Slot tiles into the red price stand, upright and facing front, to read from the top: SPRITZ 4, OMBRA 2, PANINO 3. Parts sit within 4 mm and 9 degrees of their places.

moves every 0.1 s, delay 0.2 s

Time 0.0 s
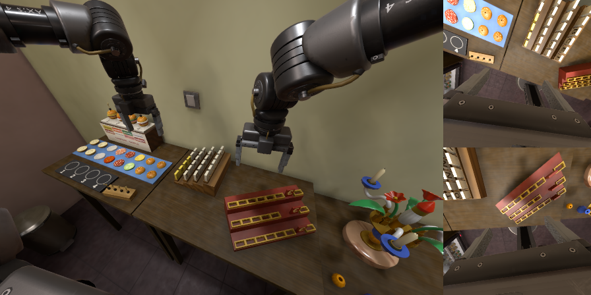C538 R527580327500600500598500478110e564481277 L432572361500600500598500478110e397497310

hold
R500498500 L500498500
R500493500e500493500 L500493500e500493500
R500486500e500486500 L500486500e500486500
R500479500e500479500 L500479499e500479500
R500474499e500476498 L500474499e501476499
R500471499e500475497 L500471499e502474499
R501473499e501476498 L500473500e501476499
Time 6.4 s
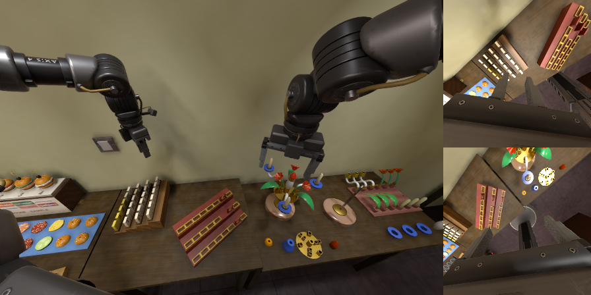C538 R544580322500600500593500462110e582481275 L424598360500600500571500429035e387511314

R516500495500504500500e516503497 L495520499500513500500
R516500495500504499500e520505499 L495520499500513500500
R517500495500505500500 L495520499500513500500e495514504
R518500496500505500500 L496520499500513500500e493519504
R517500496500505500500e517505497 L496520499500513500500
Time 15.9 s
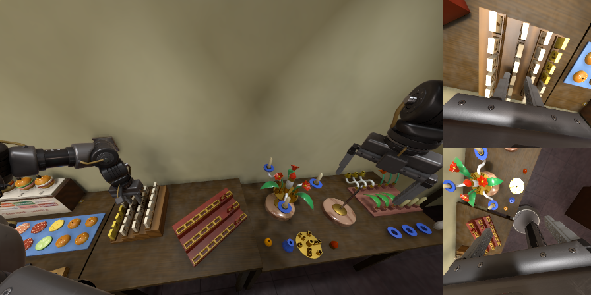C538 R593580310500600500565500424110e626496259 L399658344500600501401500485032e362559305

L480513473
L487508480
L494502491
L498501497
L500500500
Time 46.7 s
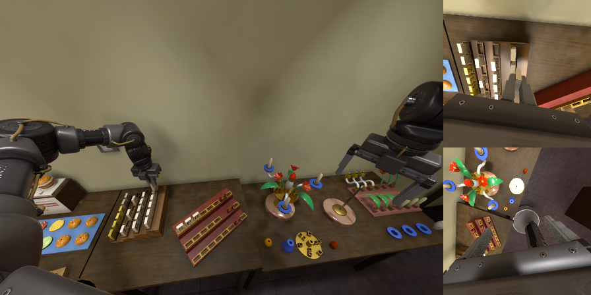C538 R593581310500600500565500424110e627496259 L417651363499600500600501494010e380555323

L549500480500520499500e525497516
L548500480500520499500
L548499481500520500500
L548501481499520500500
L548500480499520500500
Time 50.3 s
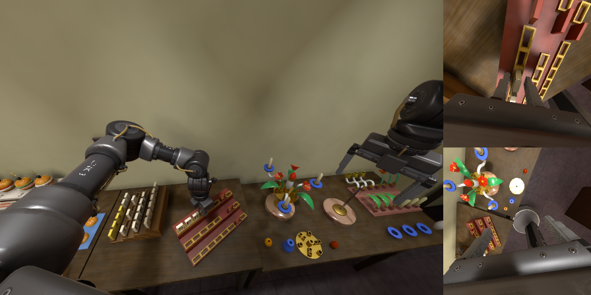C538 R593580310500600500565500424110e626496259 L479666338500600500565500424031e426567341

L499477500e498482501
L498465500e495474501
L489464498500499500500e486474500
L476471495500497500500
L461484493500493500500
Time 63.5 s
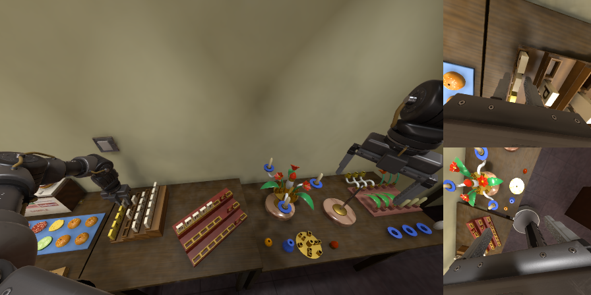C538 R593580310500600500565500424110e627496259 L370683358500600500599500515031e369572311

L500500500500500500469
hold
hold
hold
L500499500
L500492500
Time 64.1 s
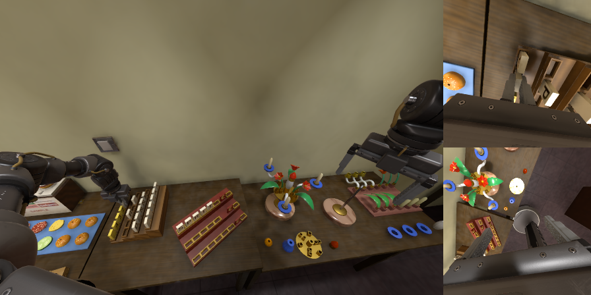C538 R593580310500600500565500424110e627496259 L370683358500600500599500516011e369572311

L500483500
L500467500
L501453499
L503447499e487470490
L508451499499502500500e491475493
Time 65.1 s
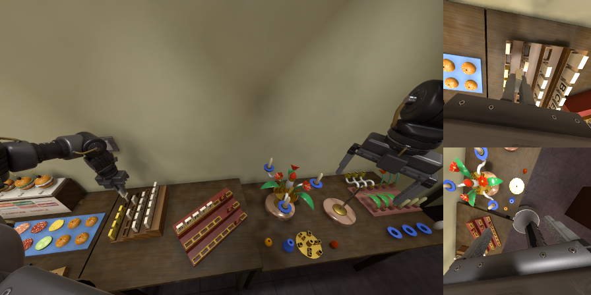C538 R593580310500600500565500424110e627496259 L381656357500600500600500500010e363558306

L552496497500557500500
L551497497500558500500e521491522
L550497497500557500500
L550496497500558500500
L550496496499557500500
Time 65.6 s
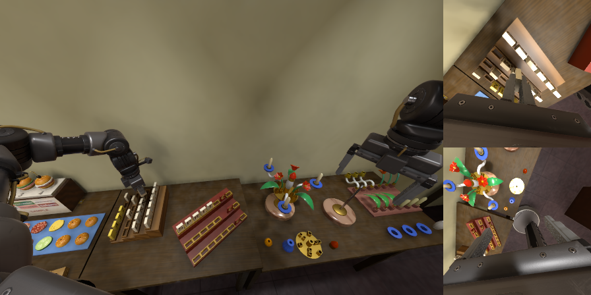C538 R593580310500600500565500424110e627496259 L407654356500600501560501420010e371555315

L550496497499558500500e531492524
L550497497500558500500e534490524
L550497497500558500500
L551496497500557499500
L550496497500557500500
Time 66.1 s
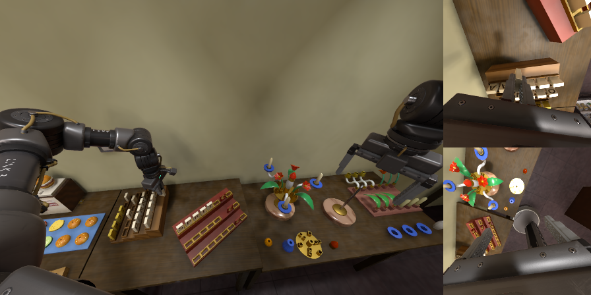C538 R593581310500600500565500424110e627497259 L431652354500600500469500405010e385551326

L550496497500557500500e542491519
L550496497500558500500e546489518
L550496497500558499500e546490515
L550496497500558499500e548493513
L550497497500558500500e549493511
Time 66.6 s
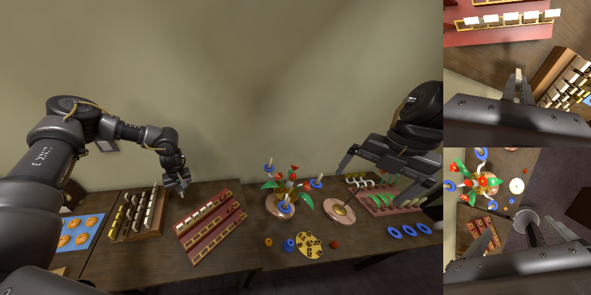C538 R593581310500600500565500424110e627497259 L455650353500600500404500470010e405547336

L552499497500558500500e552493509
L553501496500555500500e555494506
L553504497500545499500
L548506497500531499500
L536506497500517499500
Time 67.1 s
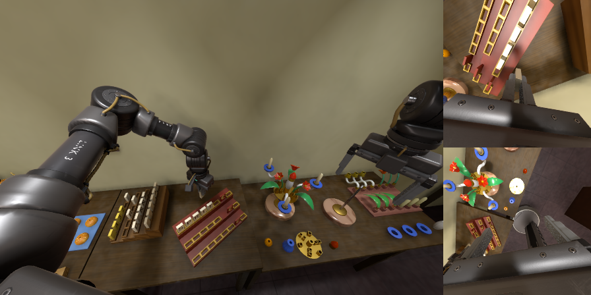C538 R593580310500600500565500424110e627496259 L480650352500600500420500560010e429543341

L522505498500507500500
L511502499
hold
hold
hold
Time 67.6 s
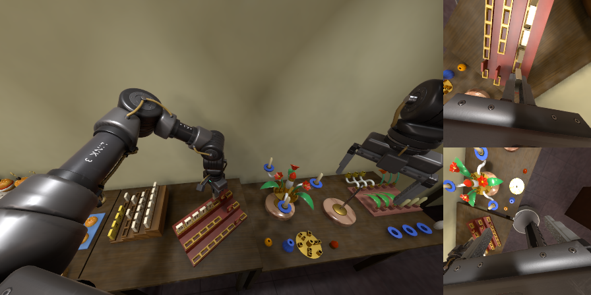C538 R593580310500600500565500424110e627496259 L493652351500600500435500576010e444545342

hold
L500510500501501500500
L499520500
L499527499
L500526500
L500522500e500523501
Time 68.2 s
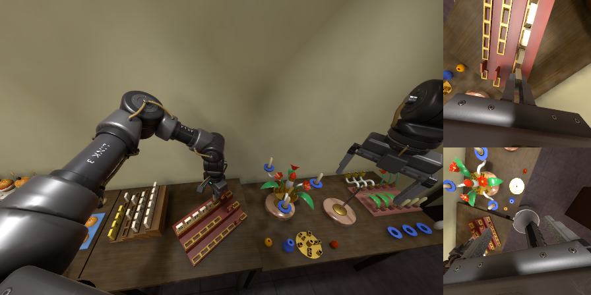C538 R593580310500600500565500424110e627496259 L493655351500600500435500576010e445547342

L500517500e498522502
L499512500
L500509500
hold
hold
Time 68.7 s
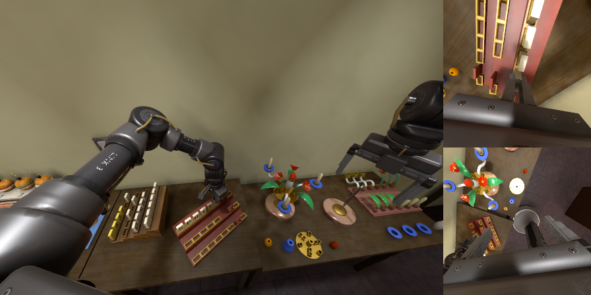C538 R593581310500600500565500424110e627496259 L493665351500600500435500576010e445558342

hold
L500500500500500500521
hold
hold
hold
L499498500
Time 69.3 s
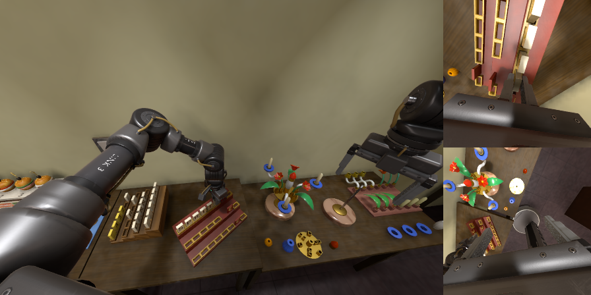C538 R593580310500600500565500424110e627496259 L493667351500600500435500576023e445558342

L499492500
L500483500
L499470499
L496462499
L484465497500499500500
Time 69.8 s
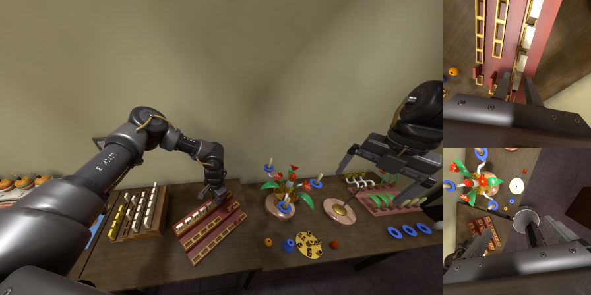C538 R593580310500600500565500424110e627496259 L493664351500600500435500576031e445556342

L470475494500497501500
L456489492500494500500
L446499491499490500500e450495496
L441506489499486500500e446501494
L441508489499484500500e441512490
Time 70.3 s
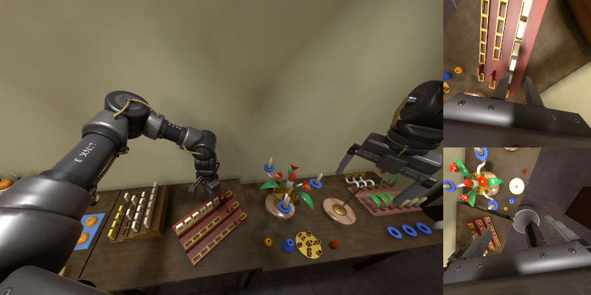C538 R593581310500600500565500424110e626496259 L483650349500600501433499574031e433546342

L442508489500483500500e438516486
L442508489500483500500e441513482
L442506489500483501500e444509479
L442507489500483501500e442515474
L443508489500483500500e443514470
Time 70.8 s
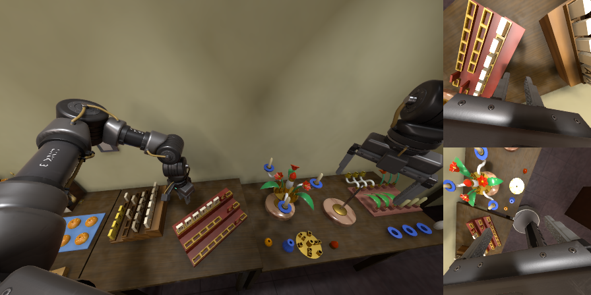C538 R593580310500600500565500424110e627496259 L455653344500600500416500554031e405550336

L442508489500484500500
L442507490499484500500
L442508489499483500500
L443507490500483500500e456509458
L442507489500483501500e458509456
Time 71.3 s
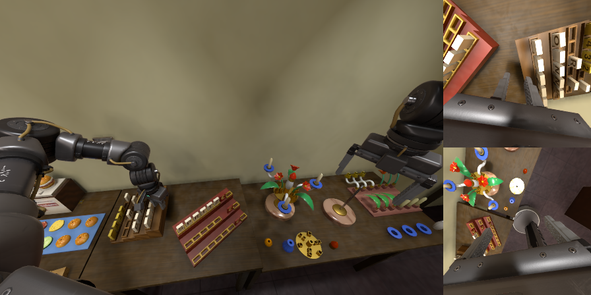C538 R593581310500600500565500424110e627497259 L427657339500600500404500529031e379556322

L442508489500483501500
L442509489500483500500
L443511490500485500500
L445514490500486500500
L449517491500490501500
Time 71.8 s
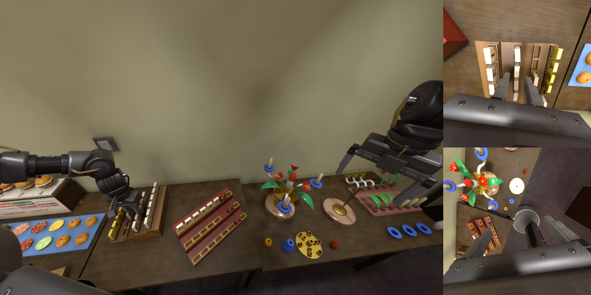C538 R593580310500600500565500424110e627496259 L400661334500600500400500501031e360559301

L457518492500493501500
L468515495
L480511497
L491505499
hold
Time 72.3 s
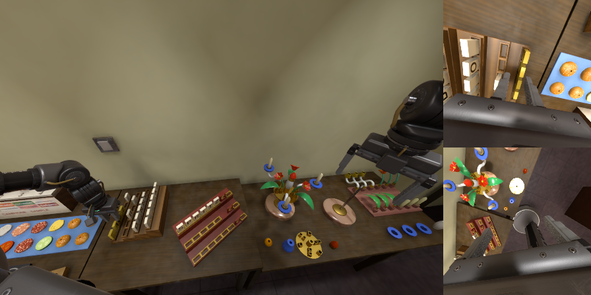C538 R593580310500600500565500424110e627496259 L377669329500600499401500485031e352561288

hold
hold
hold
L501511500501499499500
L501523500
L501530499
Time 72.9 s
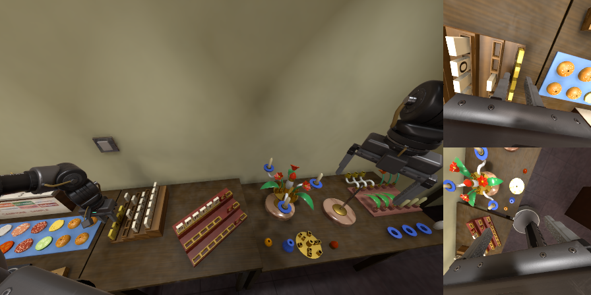C538 R593580310500600500565500424110e627496259 L374670329500600499401499485031e352562288

L501530500
L500523500
L500514500
L500506500
hold
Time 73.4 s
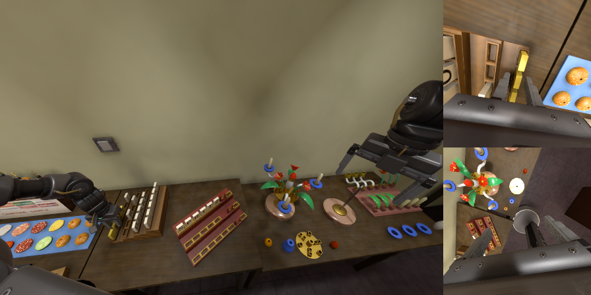C538 R593580310500600500565500424110e627496259 L375682329500600500401500484031e355566293

hold
hold
hold
L500500500500500500469
hold
hold
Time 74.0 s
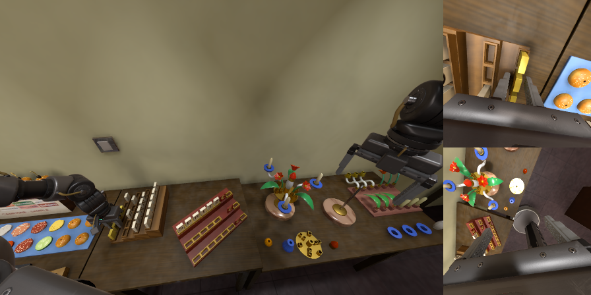C538 R593580310500600500565500424110e627496259 L375684329500600500401500485031e355567293

hold
hold
hold
L500495500
L500488500
L500475500
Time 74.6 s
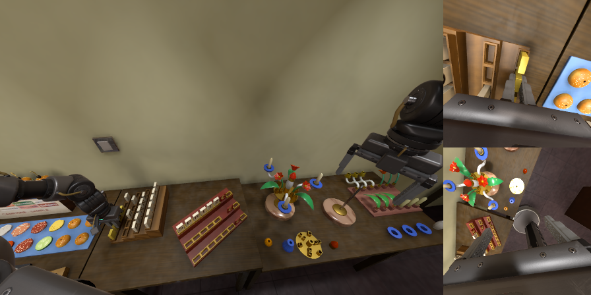C538 R593580310500600500565500424110e627496259 L375684329500600500401500485011e355567293

L501460500
L502450500
L504447501
L514455503499501500500
L530466508499502500500
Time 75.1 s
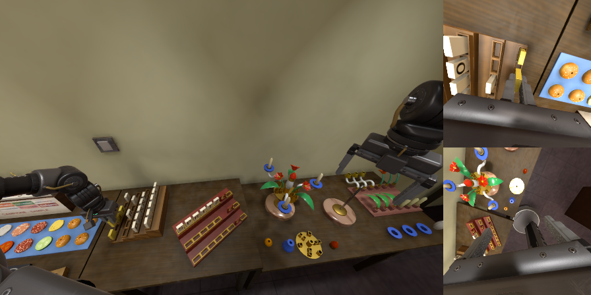C538 R593580310500600500565500424110e627496259 L375670329500600501401501484011e352562286

L546479512499505500500
L555488515500509500500
L558494515500512500500
L559495515500513500500
L558496515500514500500
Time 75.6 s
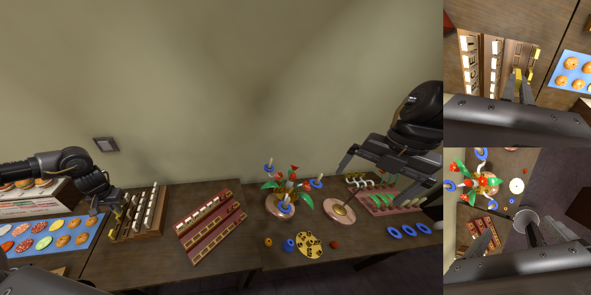C538 R593580310500600500565500424110e627496259 L390655333500600500400500491011e354559292

L559496515500515500500
L558496515500515500500e539497544
L559495515500515500500e544495544
L558495515500515500500
L558495515500515500500
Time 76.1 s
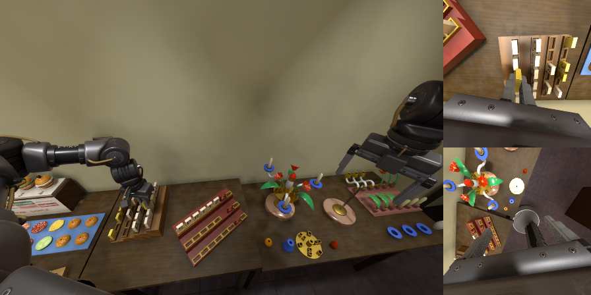C538 R593580310500600500565500424110e627496259 L418653340500600500401500514011e370559314

L558495515500515500500
L558495514500515499500
L558495515500515499500
L558496514500515500500e556491525
L558496515500515500500e561486521
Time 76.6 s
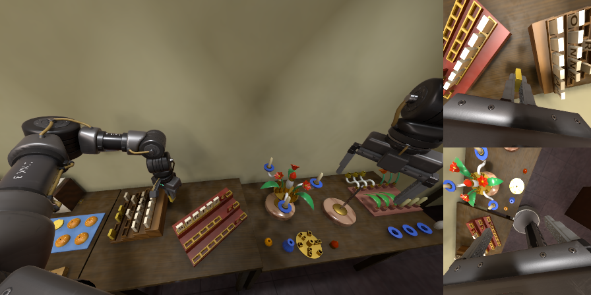C538 R593580310500600500565500424110e627496259 L446650348500600500408500538011e393557331

L558495515501515500500e560487517
L558495515500515500500e558494513
L559495515500515500500e558496510
L558499514500514500500e560498506
L558500515501513499500e559500502
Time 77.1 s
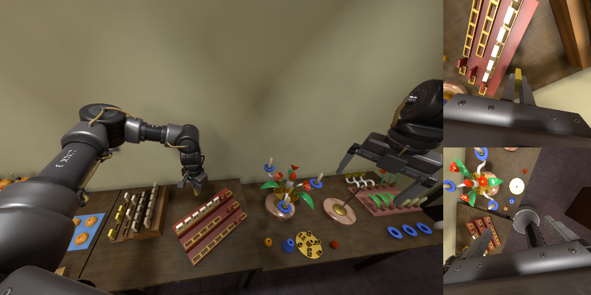C538 R593580310500600500565500424110e627496259 L474648355500600500420500560011e421554341

Re498498500 L555504514501511500500
L551508513501508500500
L540511510
L528507507500502499500
L514506504
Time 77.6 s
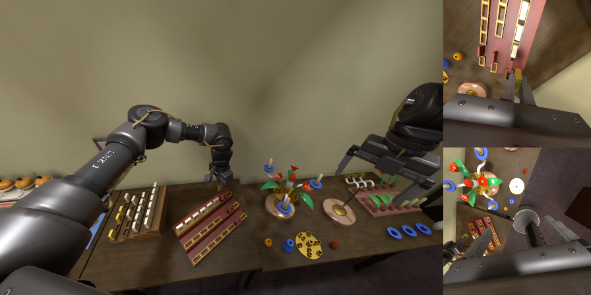C538 R593581310500600500565500424110e626496259 L501650362499600500434500575011e449556342

hold
hold
hold
hold
L501510499
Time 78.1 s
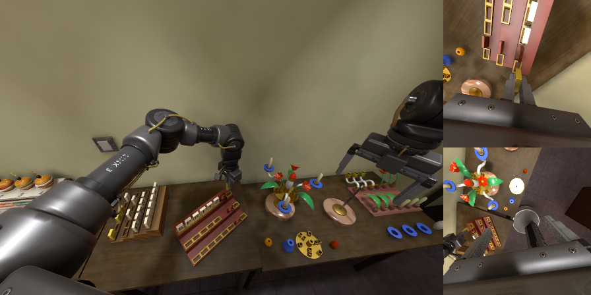C538 R593580310500600500565500424110e626496259 L509652364500600500435500576011e458558340

L501520499501500501500
L500527499
L500525500
L500521500
L500517500
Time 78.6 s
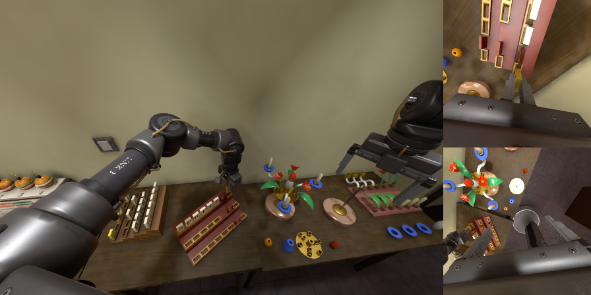C538 R593580310500600500565500424110e626496259 L509658364499600500435499576011e460562340

L499512500500499500500
L500509500
L500504500
hold
hold
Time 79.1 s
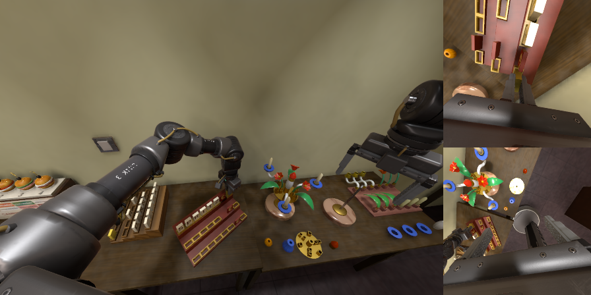C538 R593580310500600500565500424110e626496259 L509666364499600500435499576011e461567339

hold
L500500500500500500521
hold
hold
hold
L500496499
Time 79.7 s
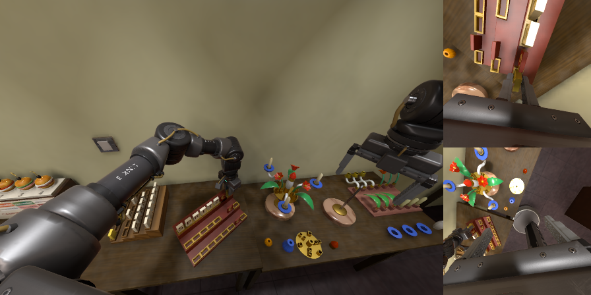C538 R593580310500600500565500424110e626496259 L509666364499600500435499576026e461568339

L500488499
L499476500
L498464500
L490461498
L479467494500499500500
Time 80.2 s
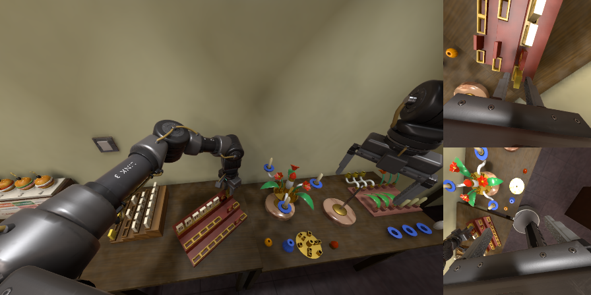C538 R593580310500600500565500424110e626496259 L509662364500600501435499576032e460565339

L463481489499495500500e458481507
L451494486499490500500e448491506
L444502485499486500500
L443506484500484500500
L443506483500483500500
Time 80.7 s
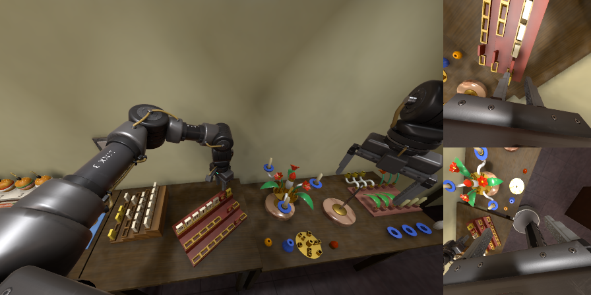C538 R593581310500600500565500424110e626496259 L496650360499600501430499572032e444555343

L443506483500482500500
L443506483499482500500
L443506483499482500500
L443506483499482500500
L443506484500482500500e447502480
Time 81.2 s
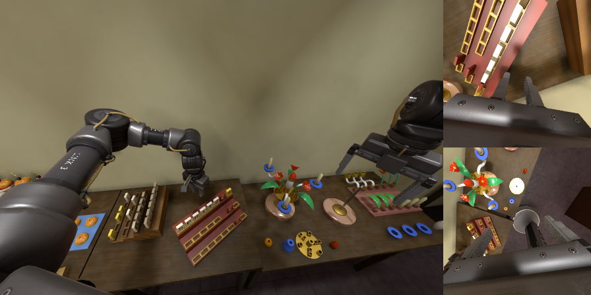C538 R593580310500600500565500424110e626496259 L469653353500600501413500549032e416557340

L443506484500481500500e448500477
L443506483500481500500
L444506483500482500500
L444505484500482500500
L443506484500482500500
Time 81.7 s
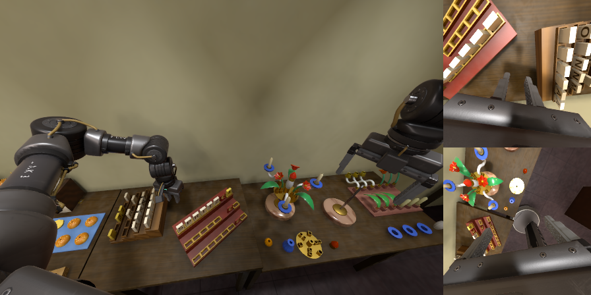C538 R593580310500600500565500424110e626496258 L442655345500600500402500520032e390558330

L443506484500483500500
L445506484499485500500
L451505485499489500500
L460503488500493500500e476498470
L472502492
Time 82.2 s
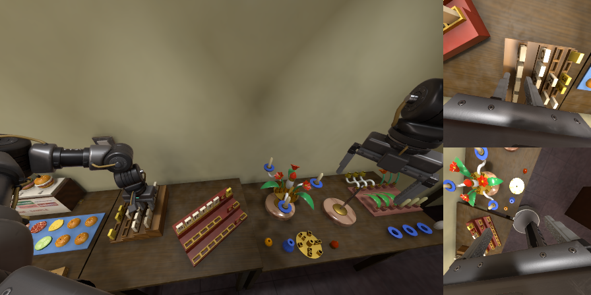C538 R593580310500600500565500424110e627496258 L415658337501600500400501492032e368560311

L485501496
L494501498
hold
hold
hold
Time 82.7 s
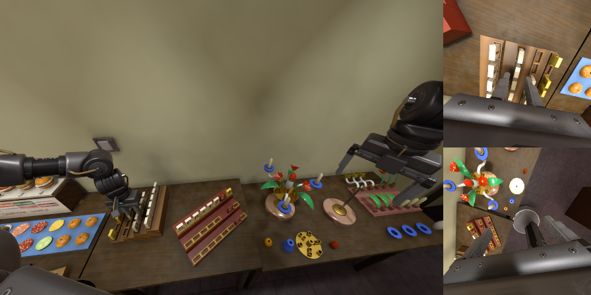C538 R593581310500600500565500424110e627496259 L402660333501600500401501486032e360560302

L500511500500499501500
L500522501
L500530500
L500528501
L500522500
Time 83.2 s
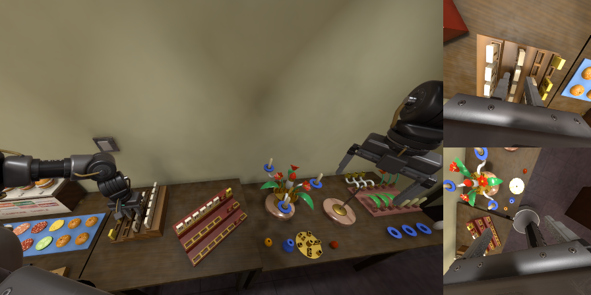C538 R593580310500600500565500424110e627496259 L403665333500600500401500485032e361562303

L500514500
L500507499
hold
hold
hold
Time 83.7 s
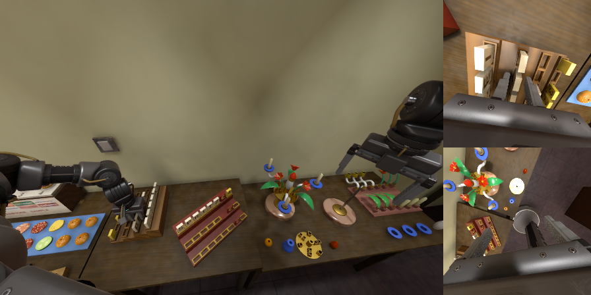C538 R593581310500600500565500424110e627496259 L403673333500600500401500485032e363566305

L500499500500500500469
hold
hold
L500500500
hold
hold
